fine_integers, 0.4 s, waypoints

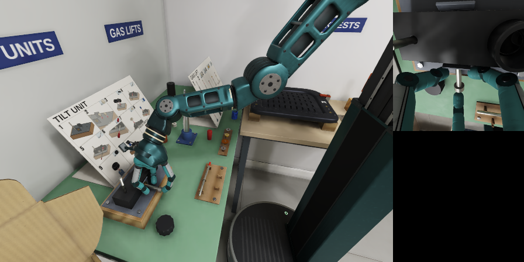R 548 180 75, 0 18 -98, -60 -78 -15, 41, tips 0 -26 152, 22 13 152, -30 17 152. Base. Camera 355 516 529, 14 -81 -57, -99 -16 -1
54813,18021,7451,-28146,9432,794,4070,0,-2562,15213,2197,1269,15215,-3028,1748,15198,0,0,0

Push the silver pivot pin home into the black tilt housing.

52504,18288,7370,-28087,9331,-9,3088,0,-2042,15246,1775,956,15251,-2568,1414,15249,-15,0,6
